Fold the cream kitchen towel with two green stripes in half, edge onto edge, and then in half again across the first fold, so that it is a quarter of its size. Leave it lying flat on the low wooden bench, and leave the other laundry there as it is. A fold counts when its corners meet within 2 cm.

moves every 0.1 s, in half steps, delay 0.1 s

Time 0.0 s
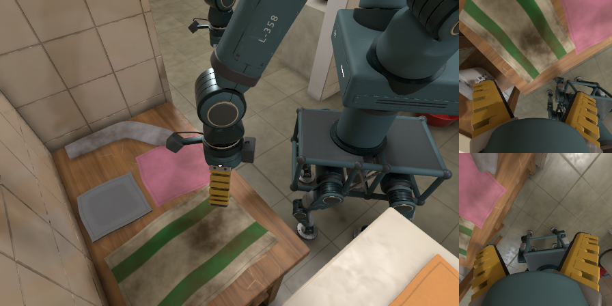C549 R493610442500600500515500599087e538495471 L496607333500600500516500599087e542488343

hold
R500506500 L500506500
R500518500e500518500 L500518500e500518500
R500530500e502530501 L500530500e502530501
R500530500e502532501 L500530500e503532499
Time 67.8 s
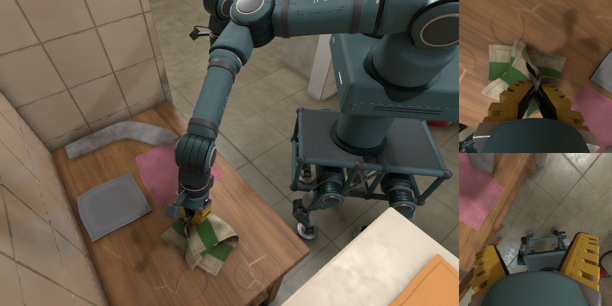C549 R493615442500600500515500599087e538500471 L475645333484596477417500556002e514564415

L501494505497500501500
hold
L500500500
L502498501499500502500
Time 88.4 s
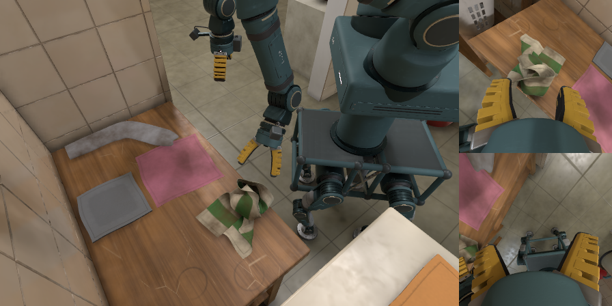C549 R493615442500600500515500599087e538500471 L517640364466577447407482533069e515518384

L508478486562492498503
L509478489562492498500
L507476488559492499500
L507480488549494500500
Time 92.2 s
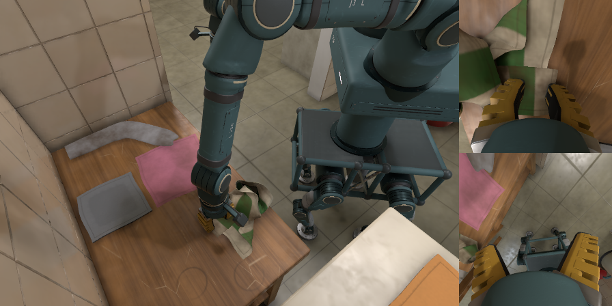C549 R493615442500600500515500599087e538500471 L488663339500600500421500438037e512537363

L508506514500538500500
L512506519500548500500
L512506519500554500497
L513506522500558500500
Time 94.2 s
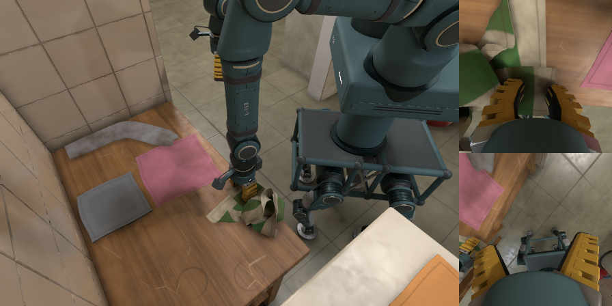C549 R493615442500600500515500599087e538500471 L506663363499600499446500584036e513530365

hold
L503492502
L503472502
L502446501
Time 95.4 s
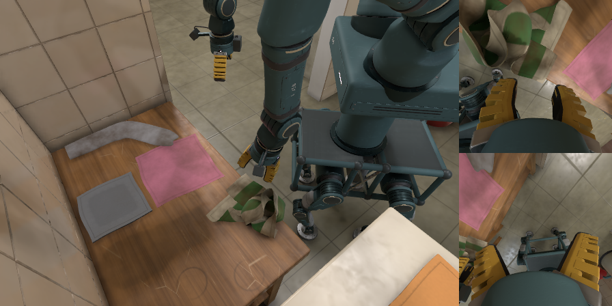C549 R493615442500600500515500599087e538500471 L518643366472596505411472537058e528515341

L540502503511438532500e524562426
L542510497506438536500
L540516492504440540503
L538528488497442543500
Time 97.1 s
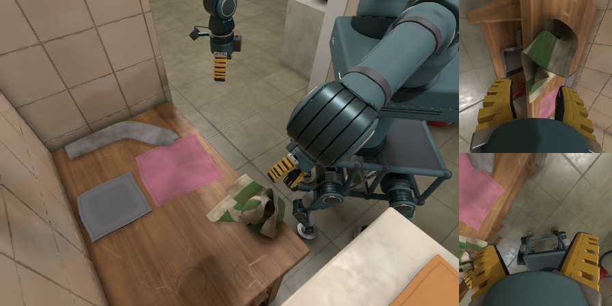C549 R493615442500600500515500599087e538500471 L532653361434567466439426473063e535564323

L489554484494484513500
L485552482494484513500
L480544479494484513500
L476522478
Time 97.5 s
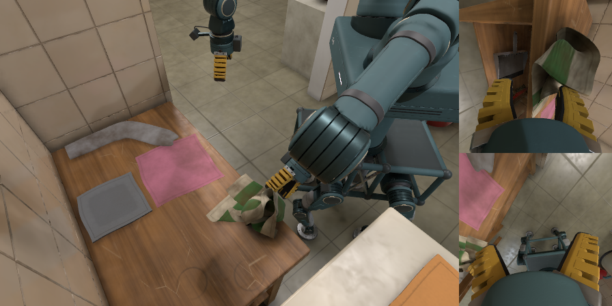C549 R493615442500600500515500599087e538500471 L530663358433560456449420469063e537576324

L475506480501496503472
L484494488
L491494495500500500460
L498494499500500500460
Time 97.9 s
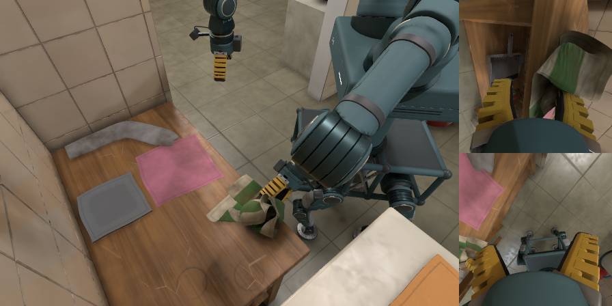C549 R493615442500600500515500599087e538500471 L526666354433557453454418467063e538577323

L500494500500500500460
L500496500500500500460
L500498500500500500477
hold
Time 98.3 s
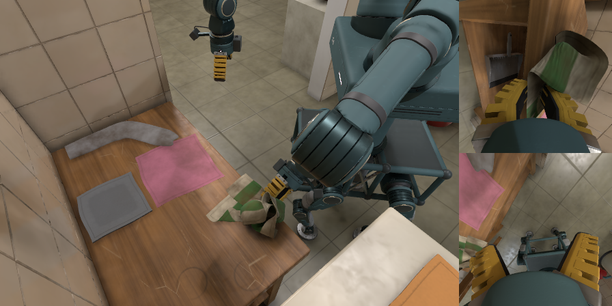C549 R493615442500600500515500599087e538500471 L525665354433557452454418468002e538576323

hold
L500502500
hold
hold
L498486499502500497500
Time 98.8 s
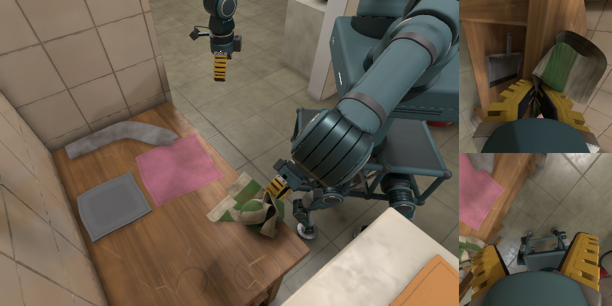C549 R493615442500600500515500599087e538500471 L525665354433557453454418467001e538576323

L495468497504500493500
L491446495506500490500
L490432494508502486500
L486424492510500487500
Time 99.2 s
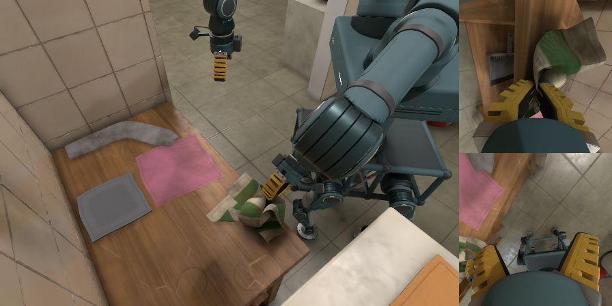C549 R493615442500600500515500599087e538500471 L524655353436563455448422464001e537563320

L486426489509500489500
L481428486505500491500
L475430483
L470430480
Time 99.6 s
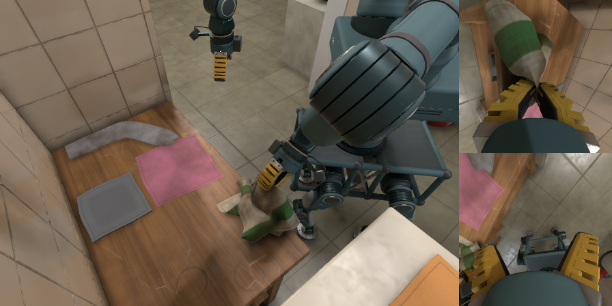C549 R493615442500600500515500599087e538500471 L521641351440568458444427461001e539547317

L469430479499500502500
L467432477
L465434476498500503500
L463436473498500503500
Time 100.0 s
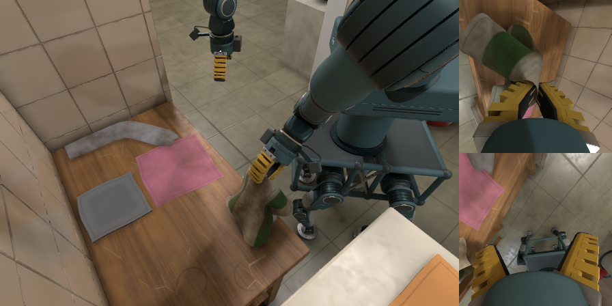C549 R493615442500600500515500599087e538500471 L513625346440567458444426462001e543523319

L458442470498500503500
L451450465498500503500
L446458462498500503500
L442466460498500503500
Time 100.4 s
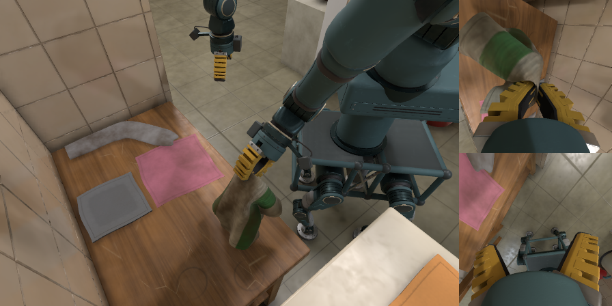C549 R493615442500600500515500599087e538500471 L505616341438566457446425463001e548512321

L442470457498500503500
L440472456498500503500
L443474458498500503500
L454478467496500502500
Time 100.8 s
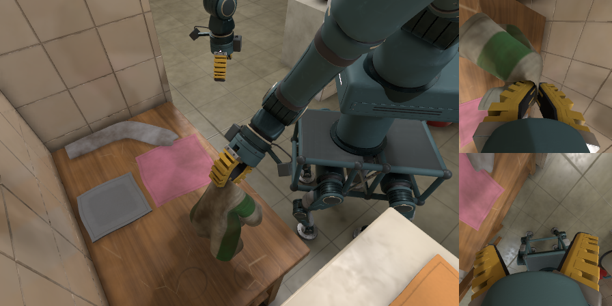C549 R493615442500600500515500599087e538500471 L491609331437563456448423464001e551504324

L465484476
L481490486499500502500
hold
hold
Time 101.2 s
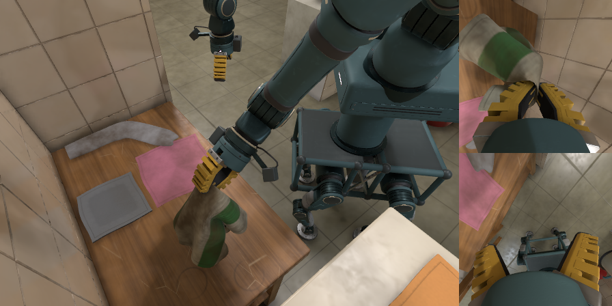C549 R493615442500600500515500599087e538500471 L487607327436562455449422465001e551503324

hold
hold
hold
hold
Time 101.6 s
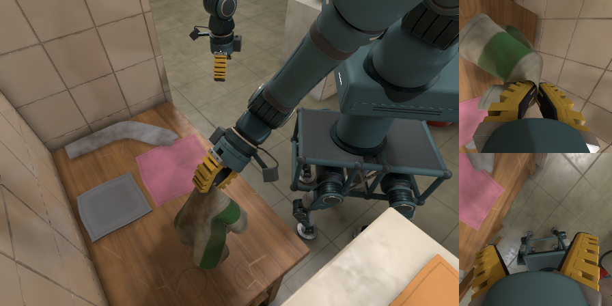C549 R493615442500600500515500599087e538500471 L487607328436562455449422465001e551503324

hold
hold
hold
hold
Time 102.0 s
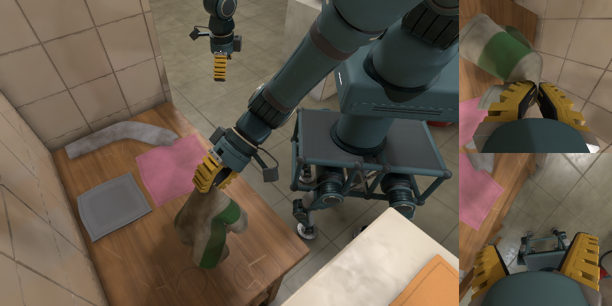C549 R493615442500600500515500599087e538500471 L487607328436562455449422465001e551503324

hold
hold
hold
hold
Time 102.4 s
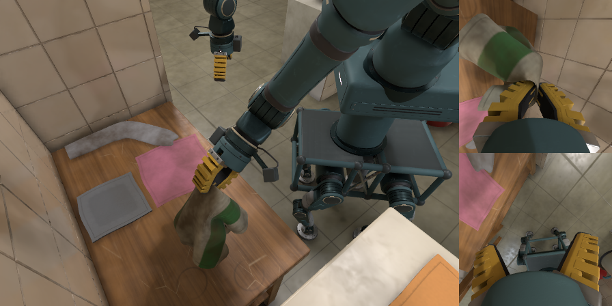C549 R493615442500600500515500599087e538500471 L487607328436562455449422465001e551503324

hold
hold
hold
hold
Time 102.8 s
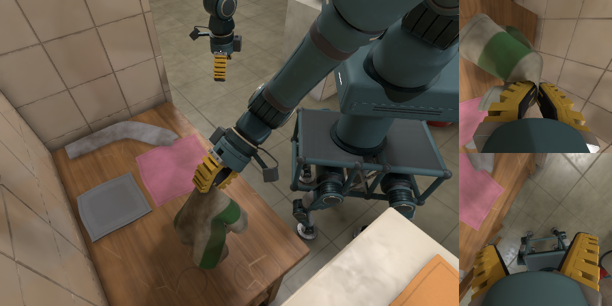C549 R493615442500600500515500599087e538500471 L487607328436562455449422465001e551503324

hold
hold
L509502508504500493500
L519502514508500486500e511484502
L534502525515500479500
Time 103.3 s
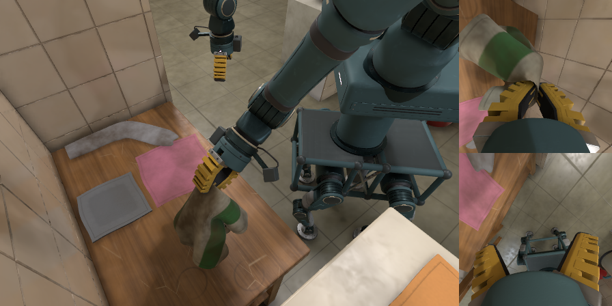C549 R493615442500600500515500599087e538500471 L488607329438565456446424463001e552501325

L543504529518500474500
L548504536523500470500
L550502537524500468500
L553504537523500467500
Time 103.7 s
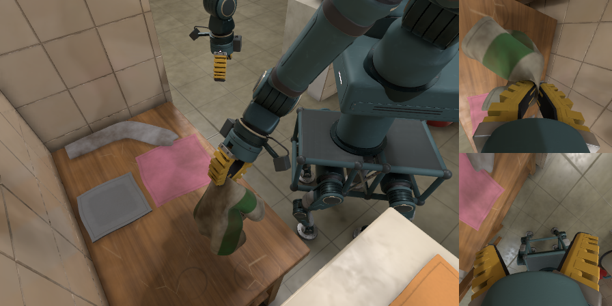C549 R493615442500600500515500599087e538500471 L497608335452581466434441454001e556494329

L554506538523500467500
L555510541521500469500
L558512543521500469500
L563516546524500468500
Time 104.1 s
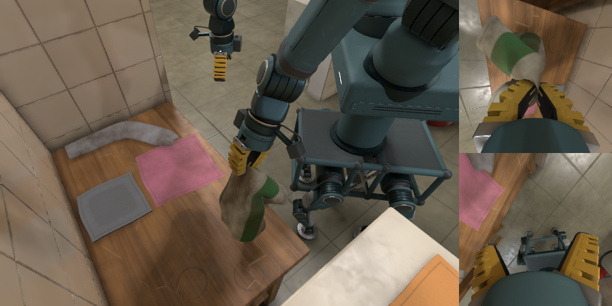C549 R493615442500600500515500599087e538500471 L506609341469592478424462448001e557489333

L565518547524498468500
L570522547523500467500
L569526549523500467500e495518485
L567536548523500467500e488532474
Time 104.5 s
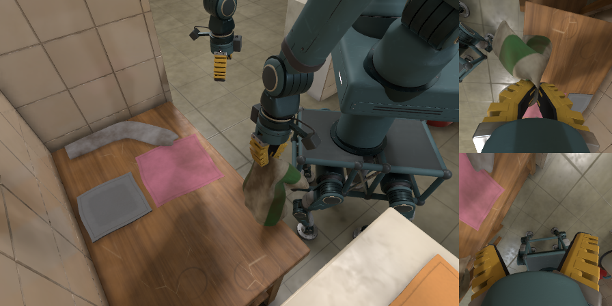C549 R493615442500600500515500599087e538500471 L522613352493600495418492443001e555489335

L566546545521500469500e476548467
L556558539519500472500e464560466
L548570532517500475500
L533580523516500477500
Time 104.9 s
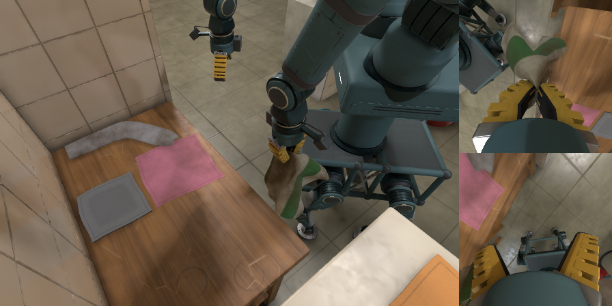C549 R493615442500600500515500599087e538500471 L533621360512599508419514444001e551496330

L523584516515500479500
L513588510514498481500
L505588503513498482500
L497590498512500484500
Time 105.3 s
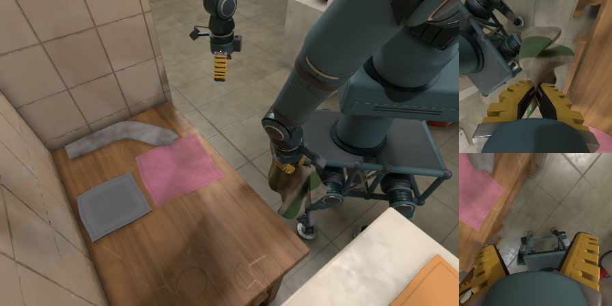C549 R493615442500600500515500599087e538500471 L538639364527594518423533446001e543516323

L493584493512500484500
L494570494508500486500
L496548495505500491500
L497524498
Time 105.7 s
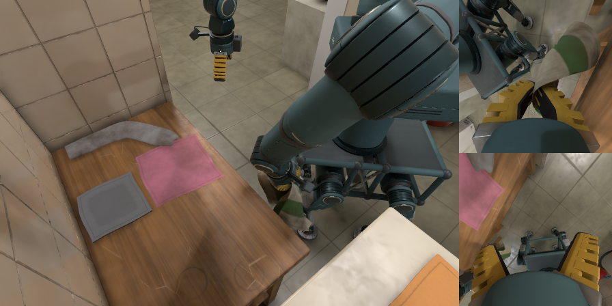C549 R493615442500600500515500599087e538500471 L538657363539588526428547449001e540540316

L498508499501500498500
hold
L500500500
hold
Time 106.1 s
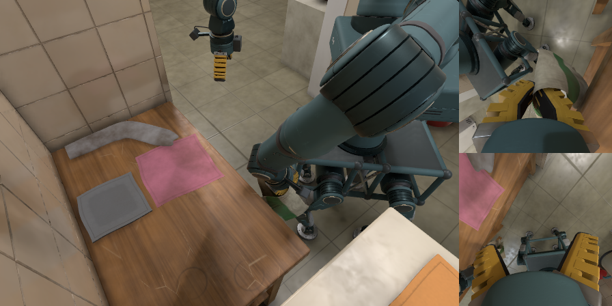C549 R493615442500600500515500599087e538500471 L537659363540588527428548450001e541542316

hold
hold
hold
hold
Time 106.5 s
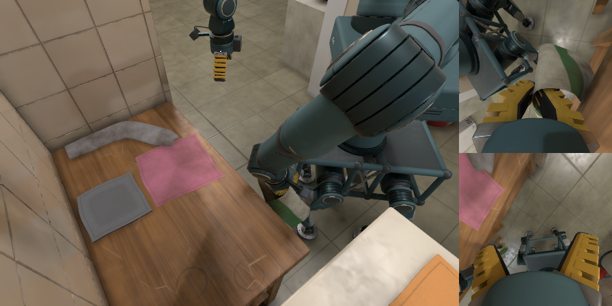C549 R493615442500600500515500599087e538500471 L537659363540588527428548450001e541542316

hold
hold
hold
hold
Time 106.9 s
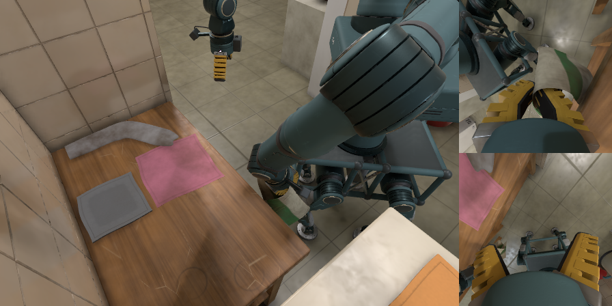C549 R493615442500600500515500599087e538500471 L537659363540588527428548450001e541542316

hold
hold
hold
hold
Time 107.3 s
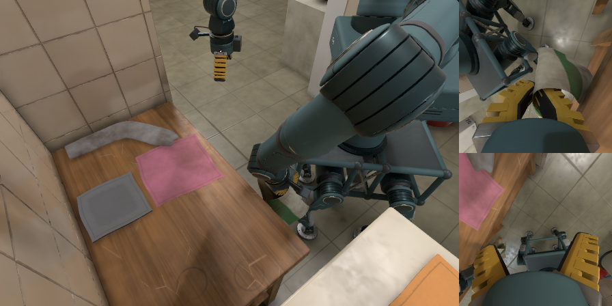C549 R493615442500600500515500599087e538500471 L537659363540588527428548450001e541542316

hold
hold
hold
hold
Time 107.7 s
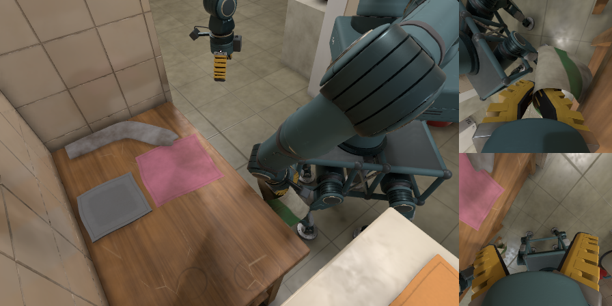C549 R493615442500600500515500599087e538500471 L537659363540588527428548450001e541542316

hold
hold
hold
hold
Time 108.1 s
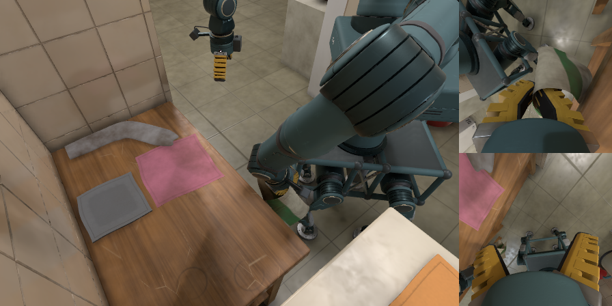C549 R493615442500600500515500599087e538500471 L537659363540588527428548450001e541542316

hold
hold
hold
hold
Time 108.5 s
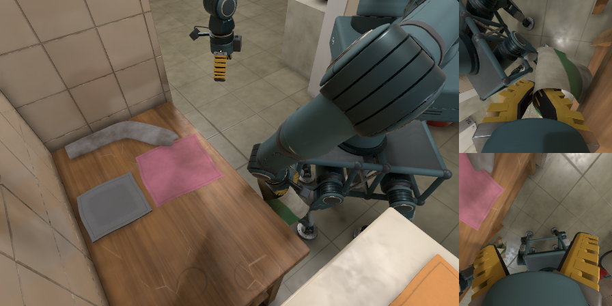C549 R493615442500600500515500599087e538500471 L537659363540588527428548450001e541542316

hold
hold
hold
hold
hold
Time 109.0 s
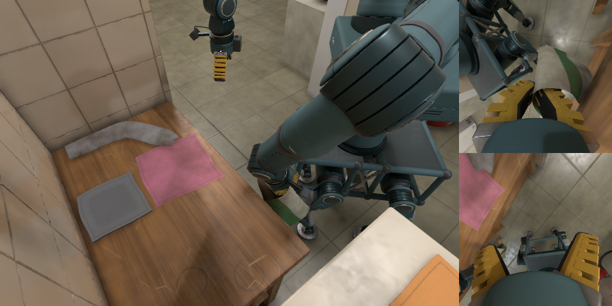C549 R493615442500600500515500599087e538500471 L537659363540588527428548450001e541542316

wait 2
L510498487501498503500
L524496472502498504500
L539494456505496508500
L544492447506496509500
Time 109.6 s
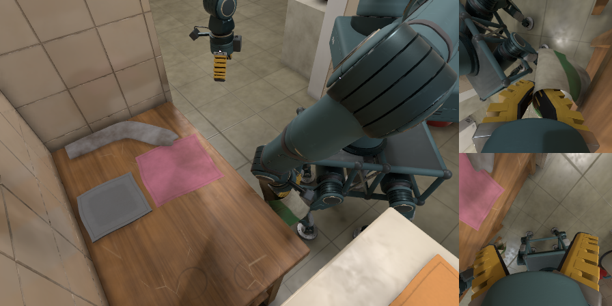C549 R493615442500600500515500599087e538500471 L539659360538588528428547449001e543541314

L548492440505494510500
L541492441504496509500
L513494445503496507500
L480496448
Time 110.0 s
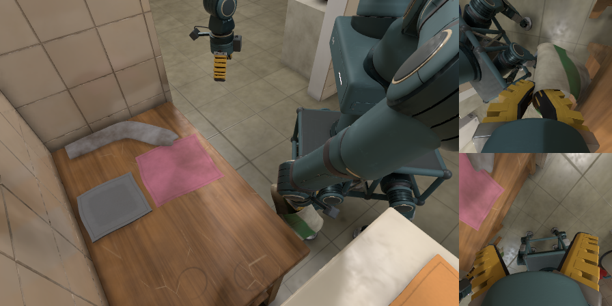C549 R493615442500600500515500599087e538500471 L549657347531589533426544449001e559536305

L457498455
L447498463500500500500
L442500469
L439500472
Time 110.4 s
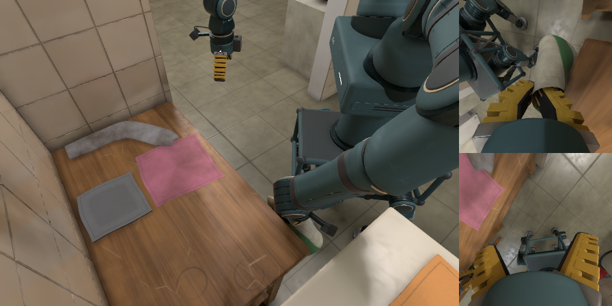C549 R493615442500600500515500599087e538500471 L540656338530589534426544448001e561539303

L442502488
L446502507
L452502525
L459500533
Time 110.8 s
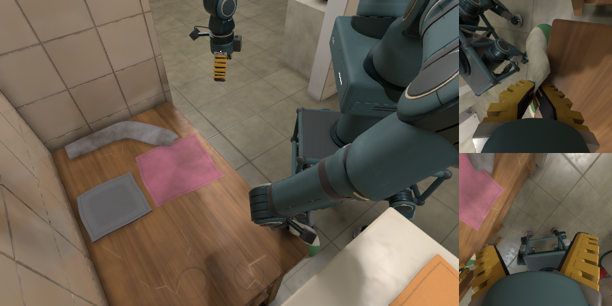C549 R493615442500600500515500599087e538500471 L528657337530589534427544448001e556542305

L464502536498500499500
L465502537
L463502541
L464502539501500498500
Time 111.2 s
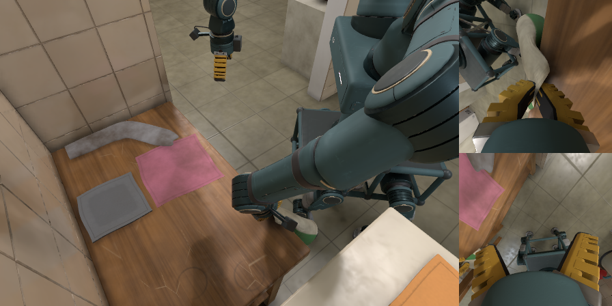C549 R493615442500600500515500599087e538500471 L521657345531589533427544448001e549544309

L464504539
L465504537
L468502534
L473500528500500500500
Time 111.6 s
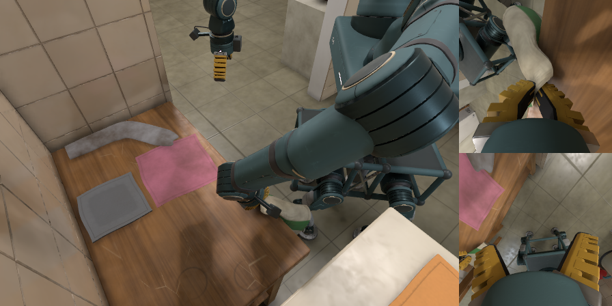C549 R493615442500600500515500599087e538500471 L514658353531589533427545448001e543547314

L482500517
L494502506
hold
hold
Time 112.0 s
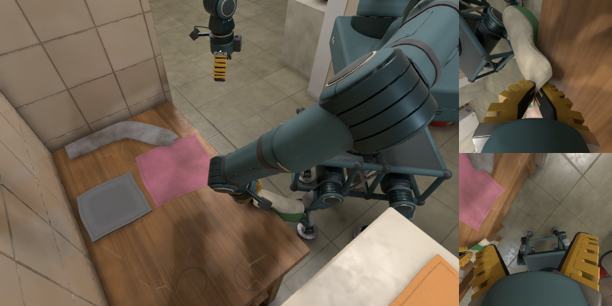C549 R493615442500600500515500599087e538500471 L511658356532589533427545448001e541548315

L500500500
hold
hold
hold
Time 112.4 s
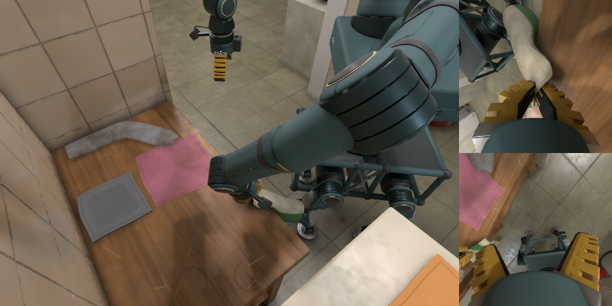C549 R493615442500600500515500599087e538500471 L511658356532589533427545448001e541548315

hold
hold
hold
hold
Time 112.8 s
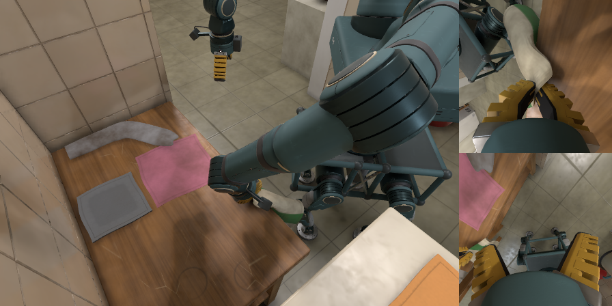C549 R493615442500600500515500599087e538500471 L511658356532589533427545448001e541548315

hold
hold
hold
hold
